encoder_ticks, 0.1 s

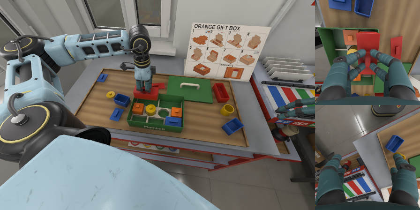R joints 88 52 -74 90 -91 104 128, 515 -277 208, 0 0 -100, 0 100 0, 112, tips 19 -66 131, 19 66 131, -19 66 131, -19 -66 131. L joints 88 74 -86 122 -90 92 72, 401 288 143, 0 0 -100, 91 42 0, 7, tips 18 12 130, 19 -11 130, -19 -11 130, -19 12 130. Torso joints 685. Base. Head 33 56. Camera 114 39 553, 47 30 -83, 54 -84 0
3052,2636,1203,3067,1010,3235,3500,112,19,-66,131,19,66,131,-19,66,131,-19,-66,131,3053,2895,1069,3436,1029,3096,2872,7,18,12,130,19,-11,130,-19,-11,130,-19,12,130,685,0,0,2048,2418,2681

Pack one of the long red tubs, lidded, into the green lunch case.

3052,2636,1203,3067,1010,3235,3500,112,19,-66,131,19,66,131,-19,66,131,-19,-66,131,3015,2895,1041,3434,987,3047,2870,0,18,0,125,19,8,121,-19,8,121,-19,-8,121,685,0,0,2048,2417,2681
